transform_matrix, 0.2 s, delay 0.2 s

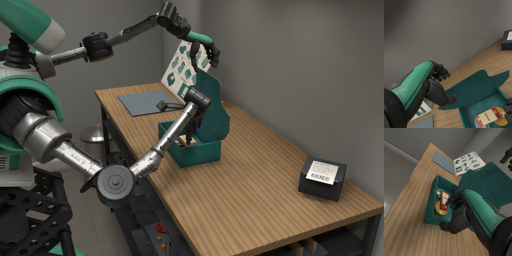R 557 -160 901, 6 16 -99, 29 94 17, 47, tips 15 16 124, 21 78 125, 4 78 125, -13 79 122, -28 80 109. L 677 -42 1093, 16 -1 -99, -99 3 -16, 53, tips 15 -13 124, 21 -81 126, 4 -80 125, -12 -81 122, -27 -82 109. Base. Camera 92 -1202 1452, 38 82 -42, 91 -41 1
right matrix: -0.955 0.290 0.058 0.557 0.295 0.942 0.161 -0.160 -0.008 0.171 -0.985 0.901; gripper: 0.047; thumb: 0.015 0.016 0.124; index: 0.021 0.078 0.125; middle: 0.004 0.078 0.125; ring: -0.013 0.079 0.122; little: -0.028 0.080 0.109
left matrix: -0.032 -0.987 0.157 0.677 -0.999 0.030 -0.014 -0.042 0.009 -0.158 -0.987 1.093; gripper: 0.053; thumb: 0.015 -0.013 0.124; index: 0.021 -0.081 0.126; middle: 0.004 -0.080 0.125; ring: -0.012 -0.081 0.122; little: -0.027 -0.082 0.109
base: 0.000 0.000 0.000

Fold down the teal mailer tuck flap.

right middle: 0.004 0.077 0.125
left matrix: -0.030 -0.987 0.157 0.678 -1.000 0.028 -0.012 -0.041 0.008 -0.157 -0.988 1.091; thumb: 0.014 -0.013 0.124; little: -0.027 -0.083 0.109
